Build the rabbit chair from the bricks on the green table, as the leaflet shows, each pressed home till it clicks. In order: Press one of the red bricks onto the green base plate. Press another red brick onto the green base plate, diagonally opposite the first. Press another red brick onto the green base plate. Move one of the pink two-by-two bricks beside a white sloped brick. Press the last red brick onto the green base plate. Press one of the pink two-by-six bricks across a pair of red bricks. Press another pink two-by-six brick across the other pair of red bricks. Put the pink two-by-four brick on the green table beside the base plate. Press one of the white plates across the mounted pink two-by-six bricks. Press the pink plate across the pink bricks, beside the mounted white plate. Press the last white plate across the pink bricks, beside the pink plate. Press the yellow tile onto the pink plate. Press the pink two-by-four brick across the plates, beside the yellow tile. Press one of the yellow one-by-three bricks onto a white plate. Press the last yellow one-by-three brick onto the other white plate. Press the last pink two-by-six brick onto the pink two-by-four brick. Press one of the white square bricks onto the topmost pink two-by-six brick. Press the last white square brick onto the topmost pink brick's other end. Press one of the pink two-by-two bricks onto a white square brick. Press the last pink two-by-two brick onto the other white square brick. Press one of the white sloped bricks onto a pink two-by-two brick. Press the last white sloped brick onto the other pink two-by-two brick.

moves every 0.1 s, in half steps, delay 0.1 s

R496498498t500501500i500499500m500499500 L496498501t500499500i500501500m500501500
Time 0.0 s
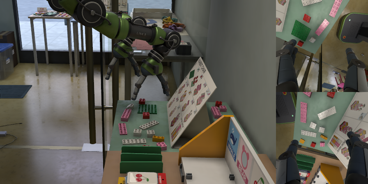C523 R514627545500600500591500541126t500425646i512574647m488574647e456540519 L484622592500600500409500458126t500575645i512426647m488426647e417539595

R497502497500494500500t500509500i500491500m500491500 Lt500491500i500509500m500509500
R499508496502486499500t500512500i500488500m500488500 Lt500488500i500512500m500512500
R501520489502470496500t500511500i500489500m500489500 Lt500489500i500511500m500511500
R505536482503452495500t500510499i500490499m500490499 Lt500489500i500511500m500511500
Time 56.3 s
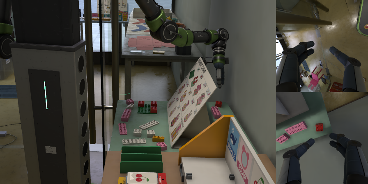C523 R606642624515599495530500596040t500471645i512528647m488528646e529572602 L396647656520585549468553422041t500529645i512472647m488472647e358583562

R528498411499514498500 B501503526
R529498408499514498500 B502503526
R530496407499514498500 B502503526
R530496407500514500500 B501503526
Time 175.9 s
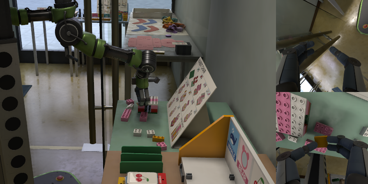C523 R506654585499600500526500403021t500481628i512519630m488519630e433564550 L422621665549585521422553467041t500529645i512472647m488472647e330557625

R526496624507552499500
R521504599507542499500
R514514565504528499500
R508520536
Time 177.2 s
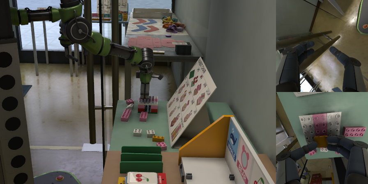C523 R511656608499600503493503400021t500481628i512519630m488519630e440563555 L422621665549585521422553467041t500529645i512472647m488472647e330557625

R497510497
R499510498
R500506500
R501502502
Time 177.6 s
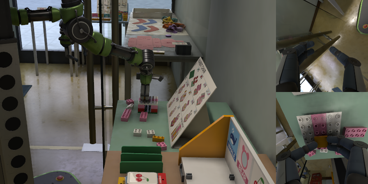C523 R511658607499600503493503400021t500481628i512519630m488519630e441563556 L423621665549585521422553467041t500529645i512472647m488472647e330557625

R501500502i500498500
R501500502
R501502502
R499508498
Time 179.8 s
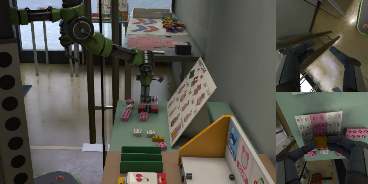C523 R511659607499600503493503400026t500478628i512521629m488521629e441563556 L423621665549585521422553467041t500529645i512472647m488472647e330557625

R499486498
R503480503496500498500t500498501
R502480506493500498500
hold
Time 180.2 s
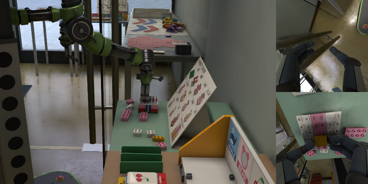C523 R511657608499600502493502400036t500473629i512527630m488526630e440563556 L423621665549585521422553467041t500529645i512472647m488472647e330557625

hold
R500496500499500498500
Rt500504500i500496500m500496500
Rt500512500i500488500m500489500
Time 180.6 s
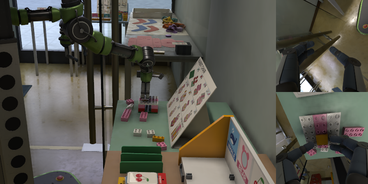C523 R511656608500600500493500400036t500473629i512527630m488526630e440563556 L422621665549585521422553467041t500529645i512472647m488472647e330557625

Rt500511500
Rt500502499i500499500m500499500
Rt500504498i500497499m500497499
Rt500501500i500499500m500499500
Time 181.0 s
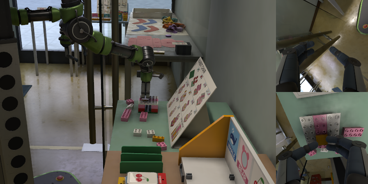C523 R511656608500600500493500400017t500483629i512517630m488517630e440563556 L423621665549585521422553467041t500529645i512472647m488472647e330557625

Rt500504499i500496499m500497499
Rt500504499i500497499m500497499
Rt500501501i500498501m500498501
Rt500500501i500500501m500499500
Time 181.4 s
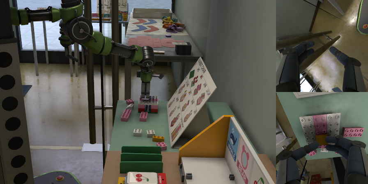C523 R511656608500600500493500400014t500485628i512516630m488516630e440563556 L423621665549585521422553467041t500529645i512472647m488472647e330557625

R497500500i500499501m500500501
R497506500
R499514498
R497520497
R497526497
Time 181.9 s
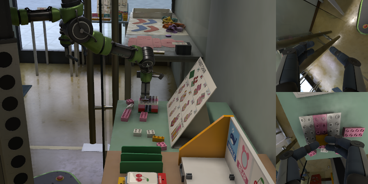C523 R511657608500600500493500400013t500485629i512514630m488515630e440563556 L422621665549585521422553467041t500529645i512472647m488472647e330557625

R495526497
R495526497t500499501
R493526495m500500501
R495522494t500495503i500504501m500502501
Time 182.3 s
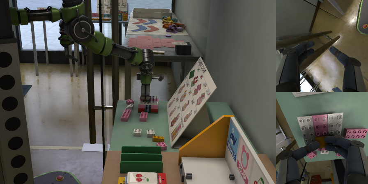C523 R511659608501600500493501400011t500486627i512514630m488515630e442562557 L422621665549585521422553467041t500529645i512472647m488472647e330557625

R496508495t500493504m500503502
R497494497i500505502
R499480498t500492505i500505503m500504503
R499470498t500492505i500504502m500504502
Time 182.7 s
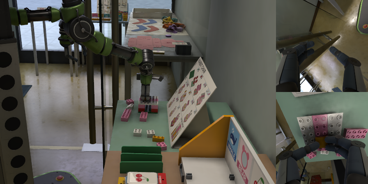C523 R511659608500600500493500400015t500484628i512517630m488516630e441563556 L422621665549585521422553467041t500529645i512472647m488472647e330557625

R497472500i500501500m500501500
Rt500501499i500499499
Rt500503498i500498499m500499499
Rt500504498
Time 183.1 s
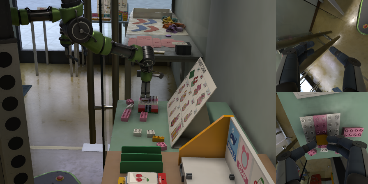C523 R511655608500600500493500400022t500479631i512518631m488518631e440563556 L422621665549585521422553467041t500529645i512472647m488472647e330557625

hold
hold
R497484500 L494508500500504506500
R493470501500494500500 L487520503501512513500
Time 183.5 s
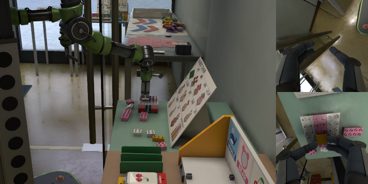C523 R511655608500600500493500400019t500482630i512517631m488518631e440563556 L423621665549585521422553467041t500529645i512472647m488472647e330557625

R480450504500480500500 L474542507500524527500
R467438508500464500500 L461564513499536541500
R451428511503446495500 L449584515498548549500
R440422513505434488500 L442596519498558555500
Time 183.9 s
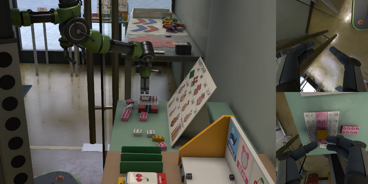C523 R509649609500600500501500400019t500482630i512517631m488518631e437563554 L419627666541590516413544475041t500529645i512472647m488472647e334559626

R434424513513432475500 L435604517499568554500
R436430511518436463500 L431606518501574550500
R446444508523448456500 L425606515509578543500
R456456507523458456500 L426602512519578534500
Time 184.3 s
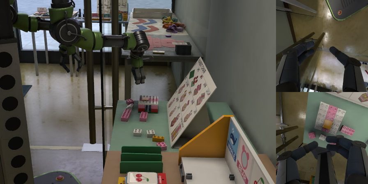C523 R500637611511599507536502407019t500482630i512517631m488518631e427564549 L410643669517598505402516508041t500529645i512472647m488472647e342561630

R471470504519472464500 L429594510535574525500
R480482502513482475500 L436584506548568519500
R490490501 L443574502561560515500
R494496500503496495500 L450564501569552511500
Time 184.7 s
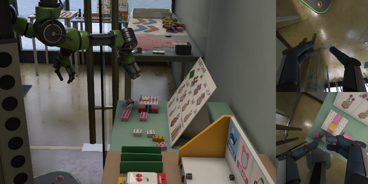C523 R494631612530593522555502416019t500482630i512517631m488518631e415563542 L396661671503598520415492551041t500529645i512472647m488472647e339561634

L459552502569544509500
L467542502562534507500
L477530501548524506500
L484518500534516505500
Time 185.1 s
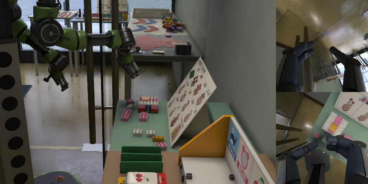C523 R494630613531592523556502417019t500482630i512517631m488518631e414563542 L390668672506586550428469563041t500529645i512472647m488472647e342562642

L492508499518508503500
L494504500510504502500
hold
hold
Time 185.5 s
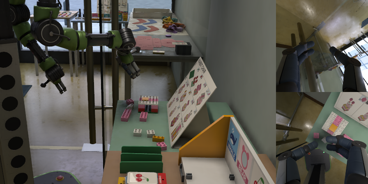C523 R494630613531592523556502417019t500482630i512517631m488518631e414563542 L389671672509578562434458562041t500529645i512472647m488472647e350563643

hold
hold
Rt500498502i500502502m500502502
Rt500485511i500514511m500513511
Rt500465518i500534518m500534518
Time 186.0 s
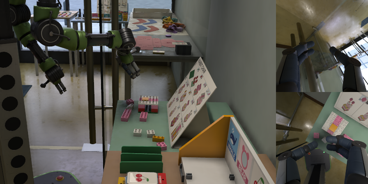C523 R494630613531592523556502417020t500481631i512518632m488518632e414563542 L389671672508578562434458562041t500529645i512472647m488472647e351563643

Rt500452514i500545515m500544515 L499498498
Rt500458505i500540506m500540506
Rt500474499
Rt500488498i500514498m500515498
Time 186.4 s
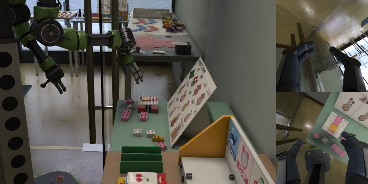C523 R494630613531592523556502417114t500433647i512564649m488563649e414563542 L389671672508578562434458562041t500529645i512472647m488472647e350563643

Rt500495499
hold
B500497500
B501487500
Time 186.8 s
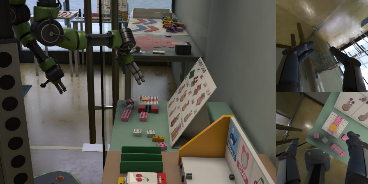C523 R494630613531592523556502417126t500425645i512574647m488574647e414563542 L389671672508578562434458562041t500529645i512472647m488472647e350563643

B503473500
B504458501
B505448501
B506441501
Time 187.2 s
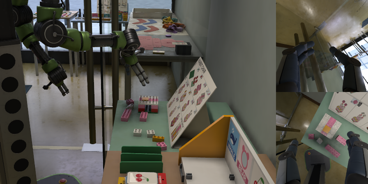C523 R503630602531592523556502417126t500425645i512574647m488574647e424563530 L398671661508578562434458562041t500529645i512472647m488472647e360563632

B506440500
B505443501
B505450501
B504460501
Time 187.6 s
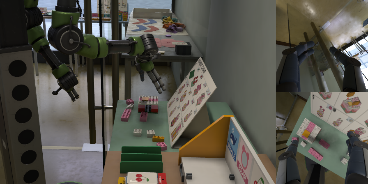C523 R519631585530592523556503417126t500425645i512574647m488574647e436563516 L413670644508578563434457561041t500529645i512472647m488472647e372563618

L494502505499500498500 B503473500
B501488500
hold
hold
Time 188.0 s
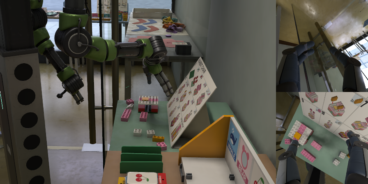C523 R525631578530592523556503417126t500425645i512574647m488574647e444563507 L419670637508578562433458561041t500529645i512472647m488472647e380563609

hold
hold
L503498495
hold
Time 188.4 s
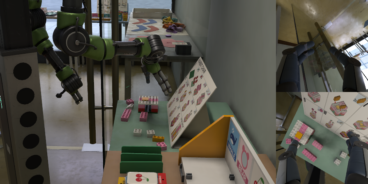C523 R524630579531592523556502417126t500425645i512574647m488574647e444563507 L418671638508578562433458562041t500529645i512472647m488472647e380563609

hold
hold
hold
Rt500503500i500497500m500496500
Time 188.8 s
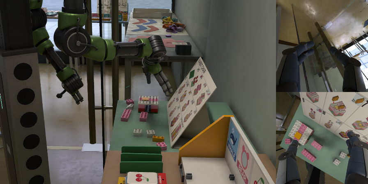C523 R524630578530592523556502417126t500425645i512574647m488574647e444563507 L418671638508578562433458562041t500529645i512472647m488472647e380563609

Rt500512500i500489500m500488500
Rt500512500i500489499
Rt500511500i500490499m500490499
Rt500507500
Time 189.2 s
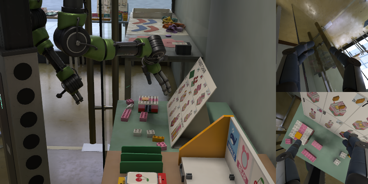C523 R524630579530592523556502417110t500436646i512563647m488563647e444563507 L418671638508578562433458562041t500529645i512472647m488472647e380563609

Rt500504500i500498500m500498500
Rt500501500i500498500m500498500
Rt500501500
Rt500504501i500495501m500495501
Rt500500499i500499500m500500499
Rt500503500i500497500m500498500
Rt500500499i500499499
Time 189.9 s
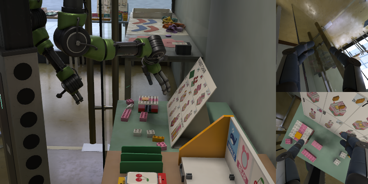C523 R524630578530592523556502417096t500443646i512556647m488557647e444563507 L418671638508578562433458562041t500529645i512472647m488472647e380563609

Rt500503500i500498500m500498500
R497504500495496504500t500502500i500498500m500498500
R493512501488488511500t500510500i500490500m500490500
R484528503475476520500t500512500i500488500m500488500
R477544507464462529500t500512500i500488500m500488500
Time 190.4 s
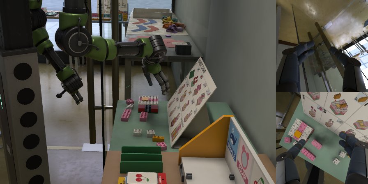C523 R523631579527594521559501419086t500448646i512551647m488552647e445563508 L418671638508578562433458562041t500529645i512472647m488472647e380563609

R465562509460446533500t500512500i500488500m500488500
R460574509462434533500t500512500i500488500m500488500
R451586508470422526500t500512500i500488500m500488500
R447592509479418519500t500507500i500493500m500493500
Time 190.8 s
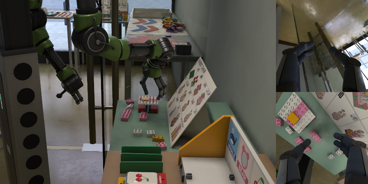C523 R517644580505600504583498444054t500465646i512535647m488536647e462564519 L418671638508578562433458562041t500529645i512472647m488472647e380563609

R446590508489422509500t500504499
R453582507495432504500t500503500i500498500m500498500
R466568503500452503500
R479554503500470500500t500505499i500496499m500496499
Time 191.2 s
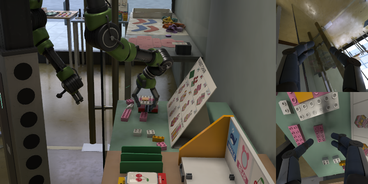C523 R510656581500600500597500478046t500469645i512532647m488532647e468563525 L418671638508578562433458562041t500529645i512472647m488472647e380563609

R490534501t500501500i500499500m500499500
Rt500504499i500497499m500496499
Rt500499500i500499500m500498500
R497500497t500502500i500498500
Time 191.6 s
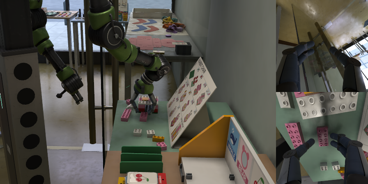C523 R508662581500600500599500487039t500472645i512529646m488529646e471562529 L418671638508578562433458562041t500529645i512472647m488472647e380563609

Rt500498501
hold
hold
R502502499
R504506499
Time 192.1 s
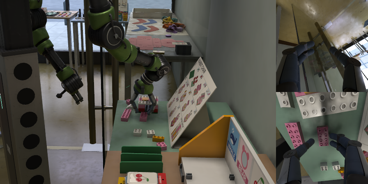C523 R508662581500600500599500487040t500471646i512528646m488528646e471562529 L418671638508578562433458562041t500529645i512472647m488472647e380563609

R506512500
R504516499
R502518499
R500518500
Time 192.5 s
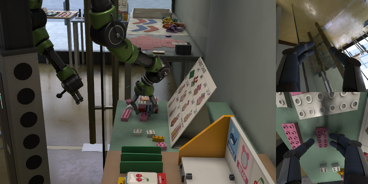C523 R509664581500600500599500487040t500471646i512528646m488528646e472561530 L418671638508578562433458562041t500529645i512472647m488472647e380563609

R499514498
R499510498
hold
R499502498
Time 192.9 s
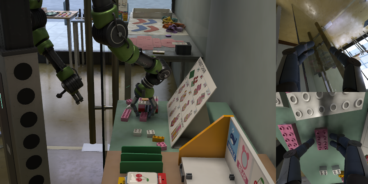C523 R509666581500600500599500487040t500471646i512528646m488528646e474561531 L418671638508578562433458562041t500529645i512472647m488472647e380563609

hold
Rt500505499i500496500m500497500
Rm500496500
Rt500505500i500496500m500496500
Rt500504500i500496500m500496500
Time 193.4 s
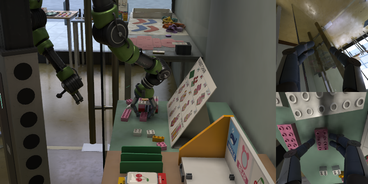C523 R509667581500600500599500487033t500475645i512525646m488526646e474561531 L418671638508578562433458562041t500529645i512472647m488472647e380563609

Rt500504500i500496500m500496500
Rt500505500i500496500m500496500
Rt500501500i500500501m500501500
Rt500513495i500490497m500491497
Rt500525488i500480492m500481493
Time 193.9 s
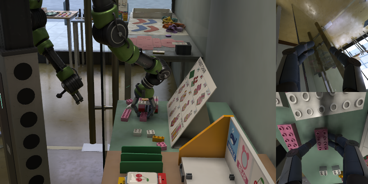C523 R509667581500600500599500487028t500478645i512523647m488523646e474561531 L418671638508578562433458562041t500529645i512472647m488472647e380563609

Rt500533482i500472488m500473489
Rm500473489
Rt500530484i500472488m500472489
hold
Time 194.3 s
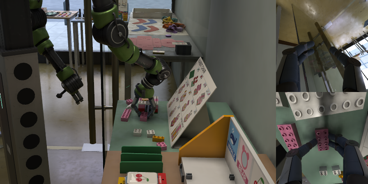C523 R509667581500600500599500487025t500481644i512522646m488523646e474561531 L418671638508578562433458562041t500529645i512472647m488472647e380563609

hold
R499482498
R501460502
R510424515500498500500
R523398535500496500500
R541390568500494500500
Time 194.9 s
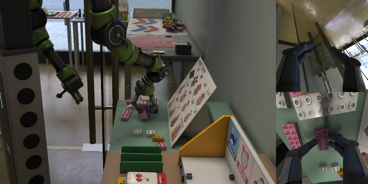C523 R510660582500600500599500487025t500481644i512522646m488523646e471562529 L418671638508578562433458562041t500529645i512472647m488472647e380563609

R552400595500492500500
R558422611500492497500
R554442610499492496500
R543462588
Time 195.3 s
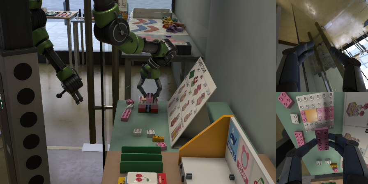C523 R518645597501600500600499491025t500481644i512522646m488523646e480558539 L418671638508578562433458562041t500529645i512472647m488472647e380563609

R527474561500496494500
R512486532
R503492513t500529485i500471487
hold
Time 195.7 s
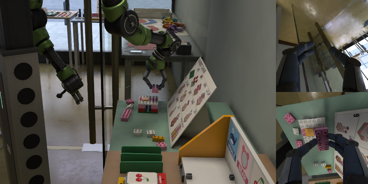C523 R523641607503600499600497493025t500481644i512522646m488523646e484554545 L418671638508578562433458562041t500529645i512472647m488472647e380563609

hold
hold
R500500500
R500510500e503508503 L499510498e500510500
